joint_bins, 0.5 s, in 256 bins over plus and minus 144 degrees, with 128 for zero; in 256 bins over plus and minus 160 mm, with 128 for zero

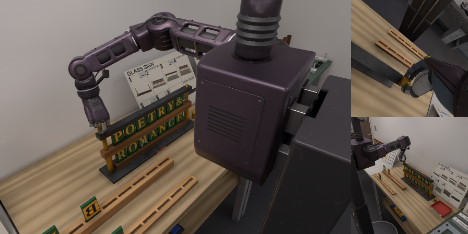R joints 96 5 -114 69 118 -75 -111, 508 33 245, 40 -8 -91, -89 20 -40, 20, tips 12 23 104, 20 54 105, 5 56 105, -9 36 47, -18 35 43. Torso joints 855. Base. Camera -86 394 729, 50 -65 -58, -80 -60 -1

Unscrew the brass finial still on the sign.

128 128 128 128 128 128 128 125 128 121 128 128 139 128 129 136 128 128 127 132 128 127 130 128 128 128 128
